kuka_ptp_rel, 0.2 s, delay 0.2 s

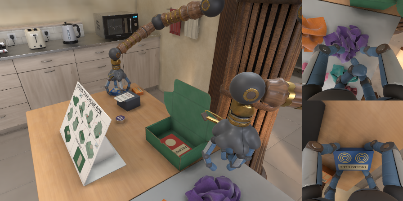R joints 93 75 -113 91 73 -69 109, 481 -681 821, 0 0 -100, -25 -97 0, 108, tips 0 -65 179, 63 -1 178, -1 62 178, -62 1 179. L joints 57 68 -90 107 69 -97 95, 646 284 981, -1 1 -100, -69 -73 0, 0, tips 0 45 179, 45 0 179, 0 25 114, -5 0 175. Torso joints 422. Base. Camera 1117 470 1487, -55 -67 -50, -77 64 -1

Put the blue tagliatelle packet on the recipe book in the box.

R: GRIP(88.5)
R: SET_index({index_x 0.1, index_y 1.4, index_z -0.2})
R: SET_middle({middle_x 2.2, middle_y -0.1, middle_z -0.3})
R: SET_ring({ring_x 0.1, ring_y -1.4, ring_z -0.1})
L: GRIP(0.1)
